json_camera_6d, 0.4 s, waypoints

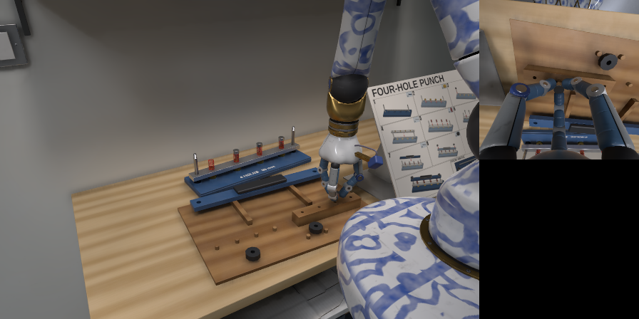R 220 75 793, 3 89 45, -100 5 -2, 12, tips 0 -14 146, 12 7 146, -13 7 146. Base. Camera 488, -4 -90 -44
{"arm": {"position": [0.220, 0.075, 0.793], "rotation": [0.040, 0.452, -0.891, -0.999, 0.047, -0.021], "gripper": 0.012, "thumb": [0.000, -0.014, 0.146], "index": [0.012, 0.007, 0.146], "middle": [-0.013, 0.007, 0.146]}, "base": [0.000, 0.000, 0.000]}

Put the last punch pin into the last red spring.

{"arm": {"position": [0.200, 0.035, 0.785], "rotation": [0.041, 0.453, -0.891, -0.999, 0.048, -0.022], "gripper": 0.000, "thumb": [0.000, -0.002, 0.140], "index": [-0.003, -0.002, 0.137], "middle": [0.002, -0.001, 0.137]}, "base": [0.000, 0.000, 0.000]}
